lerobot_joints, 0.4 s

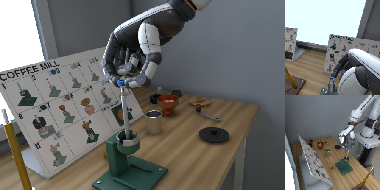R joints -15 1 127 -108 -20 149, 565 259 1016, -2 52 -86, 100 5 0, 4, tips 24 47 155, 26 81 157, 9 63 96, -14 59 85, -30 57 77. Torso joints 507. Base. Camera 230 577 1168, 62 -70 -35, -77 -64 -8
{"j1.pos": -15.0, "j2.pos": 0.7, "j3.pos": 127.3, "j4.pos": -108.5, "j5.pos": -20.1, "j6.pos": 149.2, "grip.pos": 3, "thumb_x.pos": 24.3, "thumb_y.pos": 46.7, "thumb_z.pos": 154.7, "index_x.pos": 25.7, "index_y.pos": 81.4, "index_z.pos": 156.6, "middle_x.pos": 9.3, "middle_y.pos": 62.6, "middle_z.pos": 95.7, "ring_x.pos": -14.1, "ring_y.pos": 59.1, "ring_z.pos": 85.2, "little_x.pos": -30.5, "little_y.pos": 57.5, "little_z.pos": 77.2, "t1.pos": 507.1, "forward.pos": 0.0, "left.pos": 0.0, "turn_left.pos": 0.0}

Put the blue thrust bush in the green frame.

{"j1.pos": -15.3, "j2.pos": 1.2, "j3.pos": 127.6, "j4.pos": -106.1, "j5.pos": -19.3, "j6.pos": 146.5, "grip.pos": 0, "thumb_x.pos": 24.3, "thumb_y.pos": 49.7, "thumb_z.pos": 153.7, "index_x.pos": 26.2, "index_y.pos": 78.9, "index_z.pos": 155.5, "middle_x.pos": 8.3, "middle_y.pos": 62.7, "middle_z.pos": 94.3, "ring_x.pos": -15.0, "ring_y.pos": 59.4, "ring_z.pos": 83.8, "little_x.pos": -29.9, "little_y.pos": 57.7, "little_z.pos": 76.1, "t1.pos": 507.1, "forward.pos": 0.0, "left.pos": 0.0, "turn_left.pos": 0.0}
